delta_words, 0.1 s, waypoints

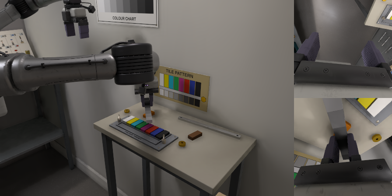R -10 399 888, 3 100 3, -100 3 -5, 21. L -298 133 1017, 0 100 0, 73 0 -68, 94. Base. Camera 464, -1 39 92, 100 3 0

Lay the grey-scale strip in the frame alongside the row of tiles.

R left 4 near 52 tipaway 2 cw 42 tipleft 1 close 11 L right 0 B501500500
